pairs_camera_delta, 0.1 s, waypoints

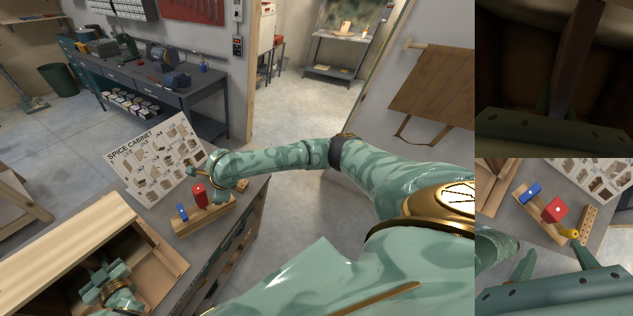R -66 111 611, -18 42 89, -5 -91 42, 70. L -452 314 571, -77 -46 45, -64 54 -54, 16. Base. Head -30 45. Camera 1628, 0 -71 -71

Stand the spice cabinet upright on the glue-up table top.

R: position x=+1 y=+0 z=+0 rotation rx=-0.1 ry=-0.1 rz=-0.2 | L: position x=+2 y=-17 z=-16 rotation rx=+0.2 ry=+0.2 rz=+0.0 grip=-16 | base forward=+0 left=+0 turn_left=+0.0 | head pan=+0.2 tilt=+0.0
